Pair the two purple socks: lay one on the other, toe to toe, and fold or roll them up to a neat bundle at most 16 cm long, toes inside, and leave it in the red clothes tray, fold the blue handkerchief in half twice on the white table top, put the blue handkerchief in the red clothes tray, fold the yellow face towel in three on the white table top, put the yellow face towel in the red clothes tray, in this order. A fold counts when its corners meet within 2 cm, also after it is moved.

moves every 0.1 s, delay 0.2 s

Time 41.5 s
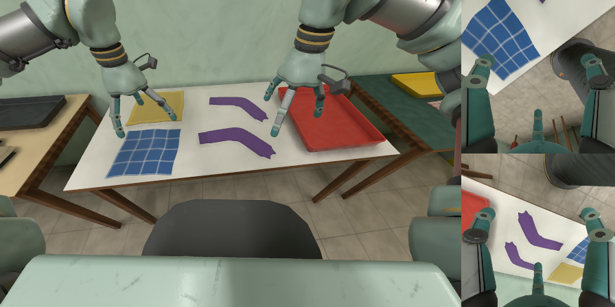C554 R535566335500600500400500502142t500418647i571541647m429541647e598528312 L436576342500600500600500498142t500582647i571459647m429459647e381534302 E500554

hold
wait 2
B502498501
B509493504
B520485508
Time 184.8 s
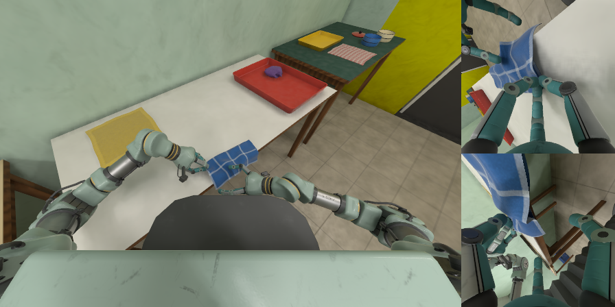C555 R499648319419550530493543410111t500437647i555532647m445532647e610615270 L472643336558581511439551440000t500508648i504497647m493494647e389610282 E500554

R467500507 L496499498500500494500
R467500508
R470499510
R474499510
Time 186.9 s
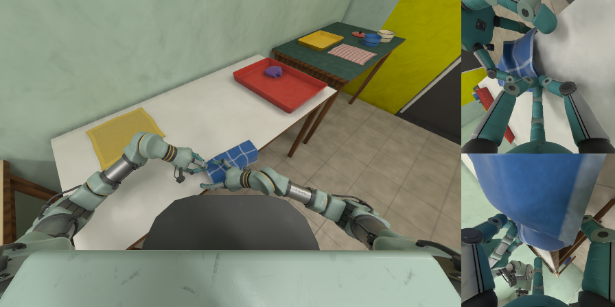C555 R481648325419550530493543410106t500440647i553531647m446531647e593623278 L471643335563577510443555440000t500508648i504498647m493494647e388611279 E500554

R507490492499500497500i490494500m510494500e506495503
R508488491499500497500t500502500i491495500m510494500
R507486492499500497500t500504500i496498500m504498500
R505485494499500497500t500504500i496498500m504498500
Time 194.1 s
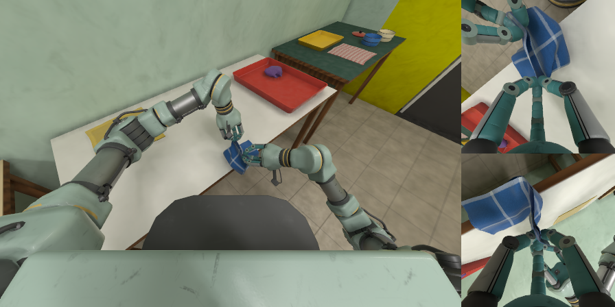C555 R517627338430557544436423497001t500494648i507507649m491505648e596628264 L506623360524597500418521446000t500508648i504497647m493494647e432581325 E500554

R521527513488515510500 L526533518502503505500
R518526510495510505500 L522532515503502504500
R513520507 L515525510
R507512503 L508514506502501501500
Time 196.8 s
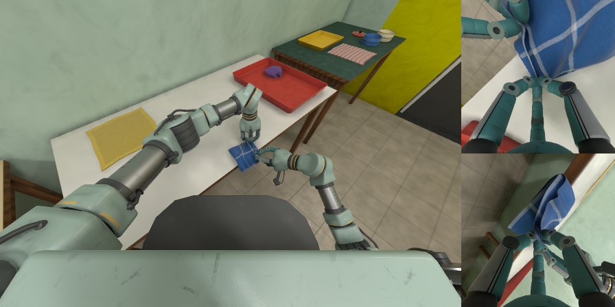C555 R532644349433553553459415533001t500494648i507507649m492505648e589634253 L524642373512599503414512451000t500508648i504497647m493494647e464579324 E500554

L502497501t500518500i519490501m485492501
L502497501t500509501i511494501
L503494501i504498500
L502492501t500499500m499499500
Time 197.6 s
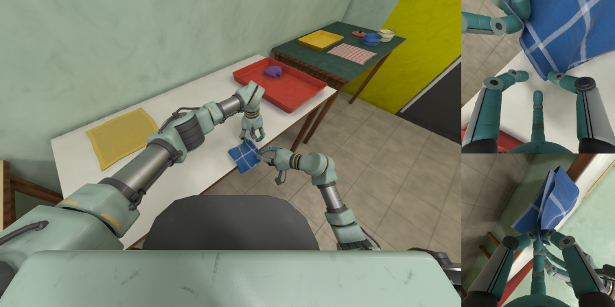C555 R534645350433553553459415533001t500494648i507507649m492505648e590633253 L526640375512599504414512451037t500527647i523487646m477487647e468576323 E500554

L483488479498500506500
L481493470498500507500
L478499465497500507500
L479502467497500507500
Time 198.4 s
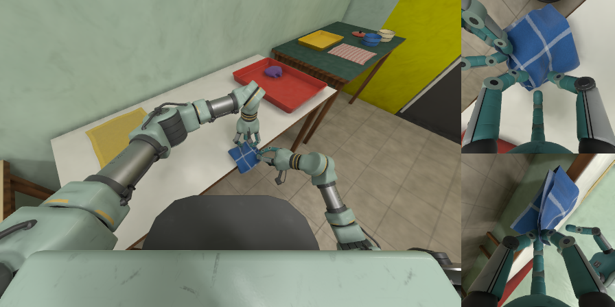C555 R534645350433553553459415533001t500494648i507507649m492505648e590633253 L516636362501600500413501450037t500526647i523487646m477487647e454576326 E500554

hold
hold
hold
L498498499
R498498499
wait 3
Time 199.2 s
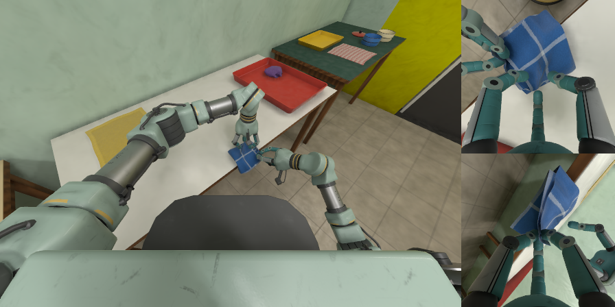C555 R534645350434553553459415533001t500494648i507507649m492505648e590633253 L515636361500600500413500451037t500526647i523487646m477487647e454576326 E500554

L499506499
L499513498
L499518498
L499517499
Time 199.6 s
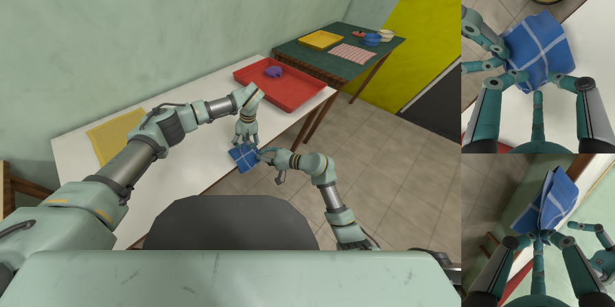C555 R533644350433553553459415533001t500494648i507507649m492505648e590634253 L515638361500600500413500451037t500526647i523487646m477487647e454577326 E500554

L499514499
L499510499
hold
R499499500
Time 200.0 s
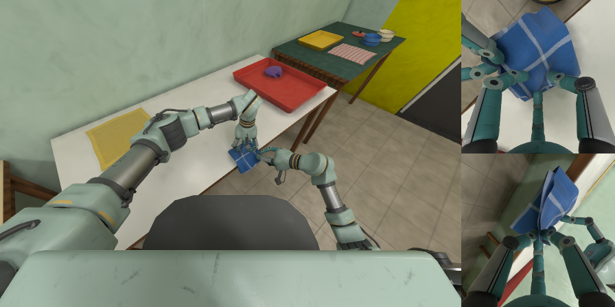C555 R533644350433553553459415533001t500494648i507507649m492505648e590633253 L515643361500600500413500451037t500526647i523487646m477487647e455580325 E500554

R498499501500499500500 L498499500500499500500
R498499504500498500500 L497499501500498500500
R498498506500496500500 L496499502500496500500
R498498507500495500500 L496498503500495500500
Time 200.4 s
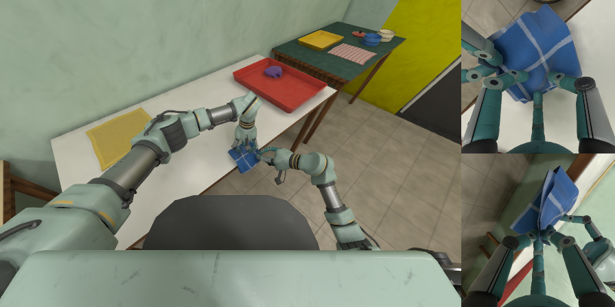C555 R533645350433553553459415533001t500494648i507507649m492505648e590633254 L515644361500600500413500450037t500526647i523487646m477487647e455581325 E500554

R497498507500495500500 L495498504500495500500
R497498507500495500500 L495498504501495500500
R497499505
R498499504 L497498501
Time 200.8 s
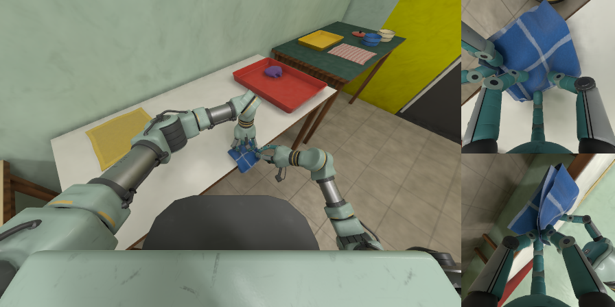C555 R532644353430553549457415530001t500494648i507507649m492505648e591632258 L514644363500600500416500445037t500526647i523487646m477487647e455580325 E500554

R498499501500499500500 L498496500500499500500
L498493500
L498487499
L499482499
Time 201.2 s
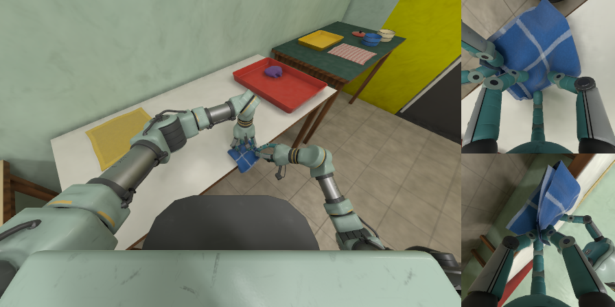C555 R532645354429553547456415529001t500494648i507507649m492505648e591631260 L513643364500600500417500444037t500526647i523487646m477487647e454580325 E500554

R501498501 L499478499
R503498502 L499478499
R504498503 L499483499
R505499503 L499489499
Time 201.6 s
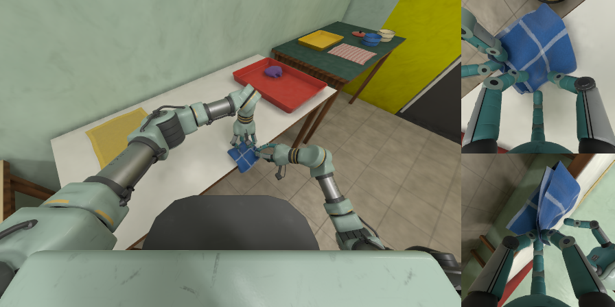C555 R532645354429553547456415529001t500494648i507507649m492505648e591631260 L513638364500600500417500444037t500526647i523487646m477487647e454578326 E500554

R504499503 L499494499
R503499502
R501498501
R500498500
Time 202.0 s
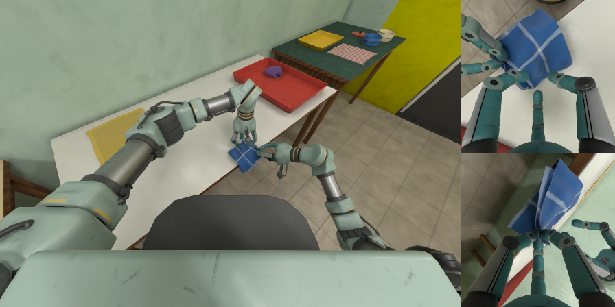C555 R534645355429553547456415529001t500494648i507507649m492505648e591631261 L513635364500600500417500444037t500526647i523487646m477487647e453575327 E500554

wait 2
Rt500497500i500497499m497501500
Ri498496498
hold
Rt500497500m498502500
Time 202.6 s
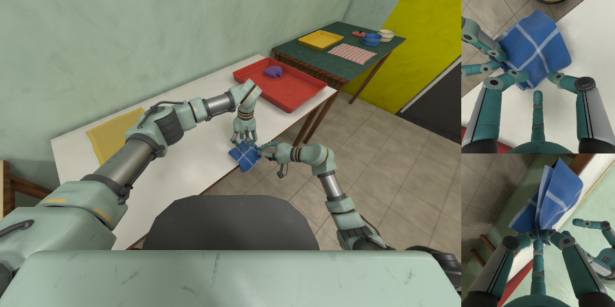C555 R534645356429553547456415529002t500494648i508507649m491505648e592631261 L513635364500600500417500444037t500526647i523487646m477487647e453575327 E500554

Rt500497500i497497498m498502500
Rm498502500
Rt500497499m497501500
Rt500497499i498498498m497501500
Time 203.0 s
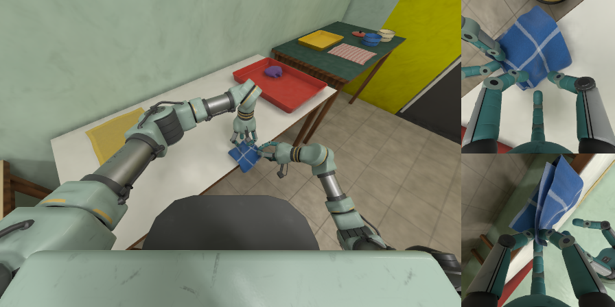C555 R534645356429553547456415529006t500488648i506504647m488507648e592631261 L513635364500600500417500444037t500526647i523487646m477487647e453575327 E500554

Rt500497499
Rt500498499m498502500
Ri498499498m498502499
Rm498502499
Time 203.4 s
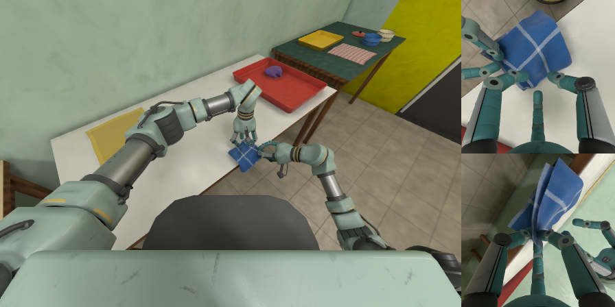C555 R534645356429553547456415529008t500485648i504502646m485508648e592631261 L513635364500600500417500444037t500526647i523487646m477487647e453575327 E500554

Rm497501500
Ri498499499m497501500
Ri498499499
Rm498502500
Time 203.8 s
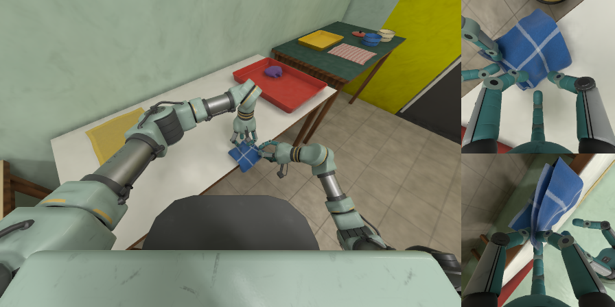C555 R534645356429553547456415529010t500484647i503501644m483510647e592631261 L513635364500600500417500444037t500526647i523487646m477487647e453575327 E500554

Ri499499499m498502500
Rm498502500
Rm497501500
Ri499500499
Rm497501500
Rm498501499
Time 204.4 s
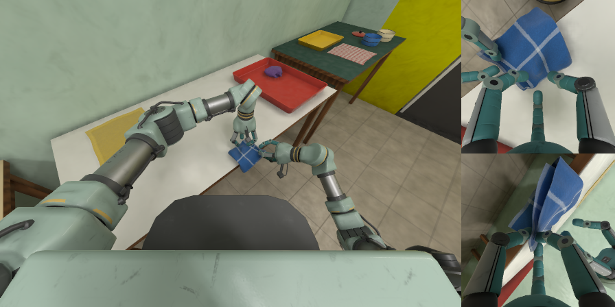C555 R534645356429553547456415529012t500484647i501501643m479512648e592631261 L513635364500600500417500444037t500526647i523487646m477487647e453575327 E500554

Ri499499499m499501499
hold
hold
Ri500499499
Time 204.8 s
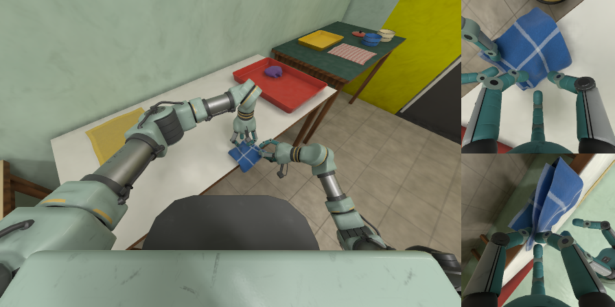C555 R534645356429553547456415529013t500484647i500501642m477513647e592631261 L513635364500600500417500444037t500526647i523487646m477487647e453575327 E500554

hold
Rt500505499i503501500
hold
Ri503502501
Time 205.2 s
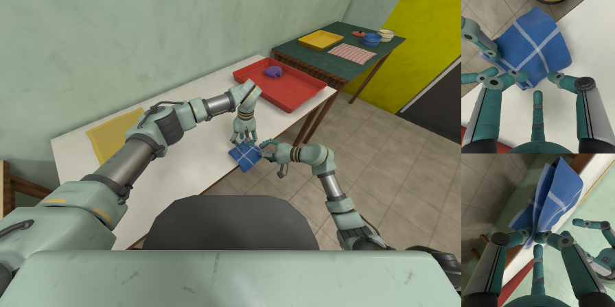C555 R534645356429553547456415529013t500485647i500501642m477513647e592631261 L513635364500600500417500444037t500526647i523487646m477487647e453575327 E500554

Rt500506499i504501502
Ri505501502
Rt500506498
Rt500507497i504501501
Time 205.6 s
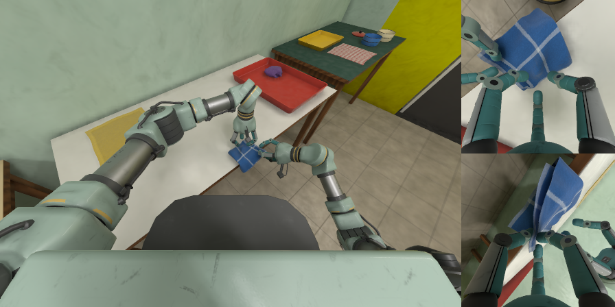C555 R534645356429553547456415529013t500488647i503504643m477513647e592631261 L513635364500600500417500444037t500526647i523487646m477487647e453575327 E500554

Rt500507497i504501501
Rt500507497i505501501
Ri505501501
Ri505501501
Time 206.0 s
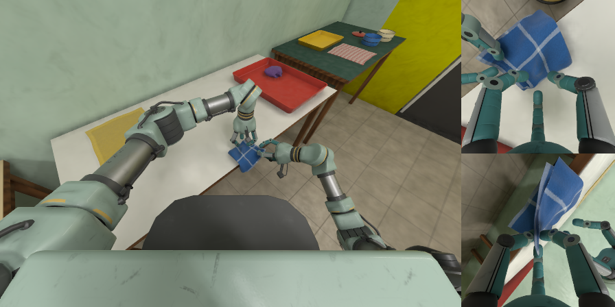C555 R534645356429553547456415529014t500493645i509507645m477513647e592631261 L513635364500600500417500444037t500526647i523487646m477487647e453575327 E500554

Ri505501501
Ri504502501
hold
hold
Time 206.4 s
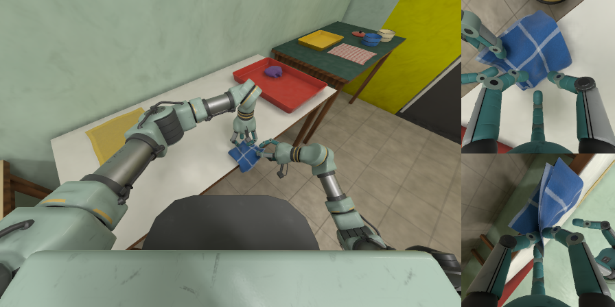C555 R534645356429553547456415529015t500497643i514508646m477513647e592631261 L513635364500600500417500444037t500526647i523487646m477487647e453575327 E500554

hold
R497499498
R496499496
R495499495
R496498496
hold
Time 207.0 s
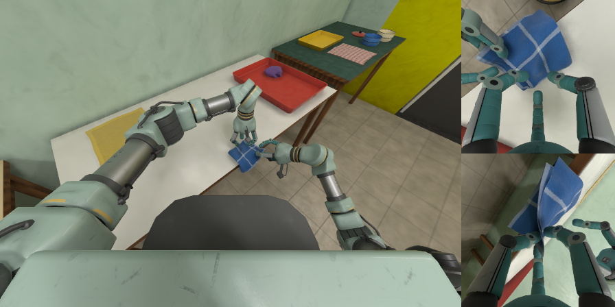C555 R534645355429553547456415529016t500497643i516510647m477513647e591631261 L513635364500600500417500444037t500526647i523487646m477487647e453575327 E500554

hold
hold
Ri497498500
hold
hold
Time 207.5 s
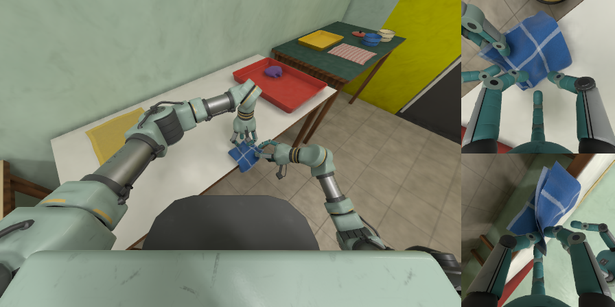C555 R533645355429553547456415529016t500497643i516510647m477513647e591631261 L513635364500600500417500444037t500526647i523487646m477487647e453575327 E500554

Ri497498500
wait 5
Rt500494502i494497497
hold
Ri494497497
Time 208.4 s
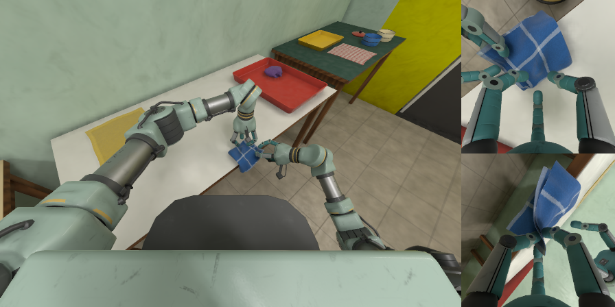C555 R533644355429553547456415529014t500497643i513508647m477513647e591631261 L513635364500600500417500444037t500526647i523487646m477487647e453575327 E500554

Rt500494501i495497497
Rt500495501i495496497
Ri495496497
Ri495497497
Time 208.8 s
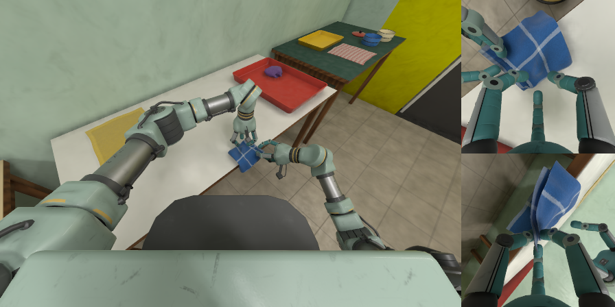C555 R533645355429553547456415529015t500489646i507505644m477513647e591631261 L513635364500600500417500444037t500526647i523487646m477487647e453575327 E500554

Ri495497496
Ri495497496
Ri495497496
Ri495497496
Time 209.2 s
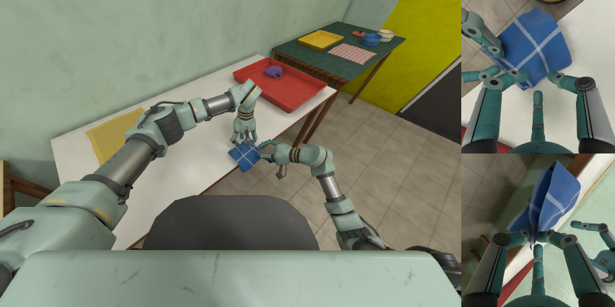C555 R533645355429553547456415529013t500486647i502502641m477513647e591631261 L513635364500600500417500444037t500526647i523487646m477487647e453575327 E500554

Ri495497496
Ri495497496
Ri496497496
hold
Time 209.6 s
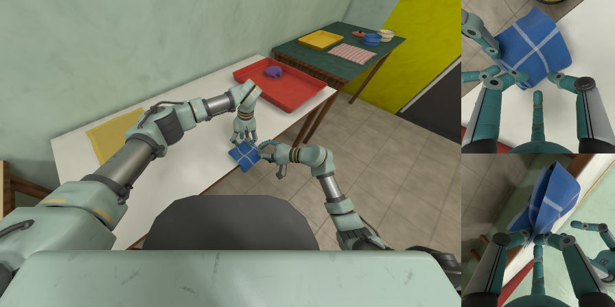C555 R533645355429553547456415529013t500486647i498500638m477513647e591631261 L513635364500600500417500444037t500526647i523487646m477487647e453575327 E500554

hold
hold
hold
R500499500 L499505496
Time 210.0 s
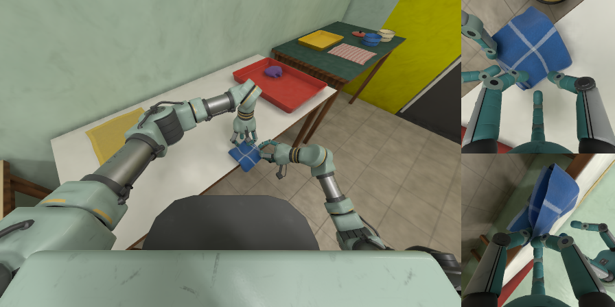C555 R533644355429553547456415529015t500486647i495498634m477513647e591631261 L513635364500600500417500444037t500526647i523487646m477487647e453575327 E500554

R502499501 L498512494
R503499502 L497517492
R503498502 L497518493
L498515494
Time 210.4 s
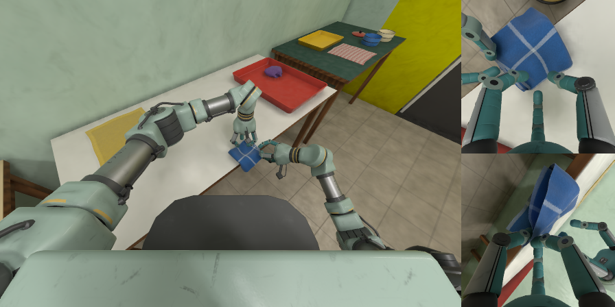C555 R533645355429553547456415529015t500486647i494498634m477513647e591631261 L513637363500600500417500444037t500526647i523487646m477487647e453577326 E500554

L499513496
R500498500 L499509497
L499506498
hold
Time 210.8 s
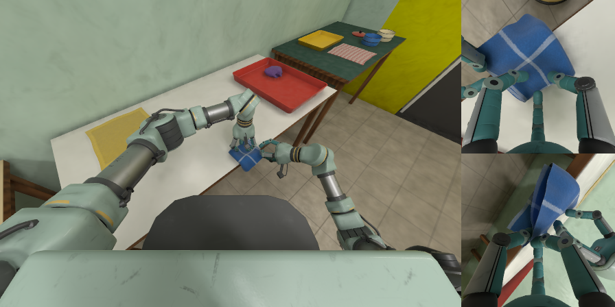C555 R534645356429553547456415529015t500486647i494498634m477513647e592631261 L513642361500600500417500444037t500526647i523487646m477487647e452580325 E500554

R499499499 L499501499
hold
hold
hold
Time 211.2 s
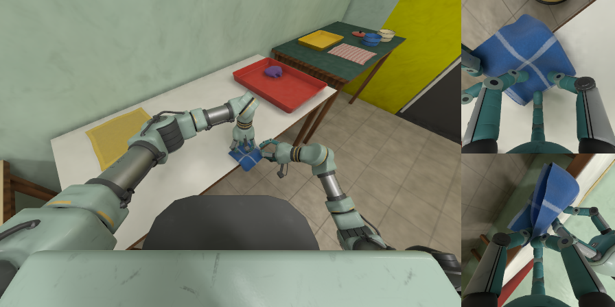C555 R534644356429553547456415529015t500486647i494498634m477513647e592631261 L513644361500600500417500444037t500526647i523487646m477487647e452581325 E500554

Rt500497500i504502504m497502500
Rt500497499i505502504m494503501
Rt500492503i505502504
Rt500492503i505503504m494503502
Rt500492502i505503503m494504501
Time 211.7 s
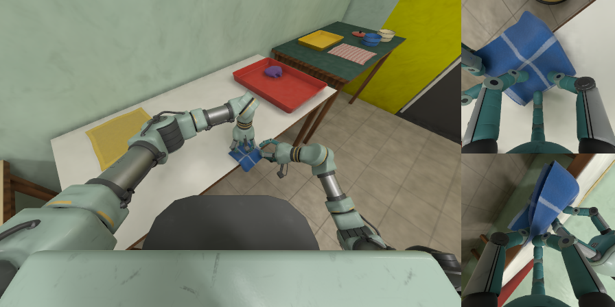C555 R534645356429553547456415529018t500482647i498499638m473516647e592631261 L513644361500600500417500444037t500526647i523487646m477487647e452581325 E500554

Rt500493501i505503503m494504501
Rt500493501i505503503m494504501
Rt500492501i506503503m494503500
Rt500493501i506503503m494503501
